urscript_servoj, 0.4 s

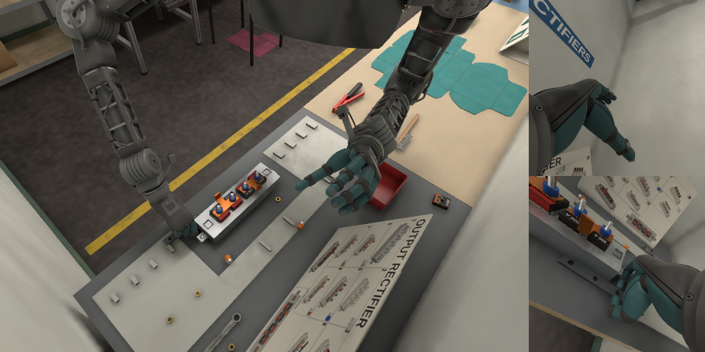R joints 46 57 -92 93 86 -19 -40, 432 -223 -3, 4 -1 -100, 44 90 1, 7, tips 18 31 106, 19 62 108, 6 44 67, -10 40 59. L joints -25 3 -15 134 35 0 4, 460 93 395, 77 -62 -15, -50 -44 -75, 96, tips 15 12 123, 21 -106 124, 4 -106 125, -13 -107 122. Torso joints 487. Base. Camera 745 87 805, -56 -16 -81, -30 95 3
servoj([0.7962, 0.9885, -1.6100, 1.6178, 1.4925, -0.3283, -0.6974]) # right
rq_move(237) # right
set_thumb([0.018, 0.031, 0.106]) # right
set_index([0.019, 0.062, 0.108]) # right
set_middle([0.006, 0.044, 0.067]) # right
set_ring([-0.010, 0.040, 0.059]) # right
servoj([-0.4312, 0.0536, -0.2585, 2.3408, 0.6173, -0.0070, 0.0772]) # left
rq_move(0) # left
set_thumb([0.015, 0.012, 0.123]) # left
set_index([0.021, -0.106, 0.124]) # left
set_middle([0.004, -0.106, 0.125]) # left
set_ring([-0.013, -0.107, 0.122]) # left
set_torso([0.487])
set_base([0.000, 0.000, 0.0000])

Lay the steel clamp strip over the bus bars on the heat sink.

servoj([0.7932, 0.9963, -1.5916, 1.6000, 1.5778, -0.3469, -0.7954]) # right
rq_move(255) # right
set_thumb([0.018, 0.038, 0.103]) # right
set_index([0.020, 0.052, 0.103]) # right
set_middle([0.006, 0.044, 0.064]) # right
set_ring([-0.010, 0.041, 0.057]) # right
servoj([-0.4303, 0.0530, -0.2582, 2.3407, 0.6172, -0.0079, 0.0771]) # left
set_base([0.000, 0.000, -0.0001])
